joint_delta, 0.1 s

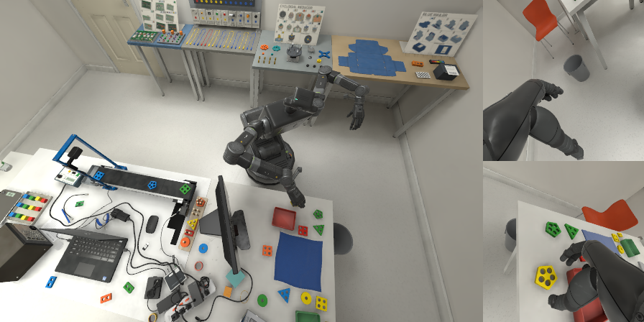R joints -31 133 50 109 87 -44 43, 592 -192 67, 0 -1 -100, 94 34 -1, 65, tips 15 7 124, 24 87 125, 6 86 125, -10 40 66, -21 39 59. L joints 105 139 -75 127 123 -68 -39, 248 472 72, 0 0 -100, -91 42 0, 96, tips 15 12 123, 21 -106 124, 4 -106 125, -13 -107 122, -28 -104 102. Torso joints 87. Base. Camera 769 -576 1163, -44 15 -88, 39 92 -3

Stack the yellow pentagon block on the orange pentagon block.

R485520500494480514532501t500500500i500500500m500500500r500500500l500500500 L500500500500501500500500 B500500500
